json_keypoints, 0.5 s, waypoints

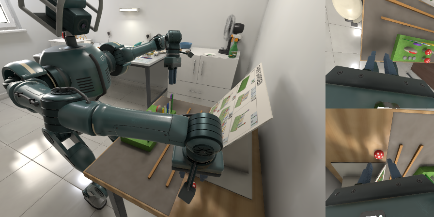R 635 -179 47, -7 25 -97, -96 -27 0, 43. L 397 234 128, 10 -22 -97, -4 -98 22, 24. Base. Camera 671 -448 432, -37 76 -54, 90 44 0
{"right": {"points": [642.9, -209.0, 162.3, 665.5, -170.1, 46.7, 604.5, -187.1, 46.4]}, "left": {"points": [384.4, 260.8, 244.9, 395.9, 212.7, 133.3, 397.7, 256.1, 123.6]}, "base": [0.0, 0.0, 0.000]}

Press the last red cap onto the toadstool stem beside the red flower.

{"right": {"points": [642.7, -208.7, 162.3, 665.4, -169.6, 46.7, 604.3, -186.3, 46.4]}, "left": {"points": [382.7, 290.9, 244.5, 392.7, 240.0, 134.1, 398.6, 282.8, 123.8]}, "base": [0.1, 0.0, 0.000]}
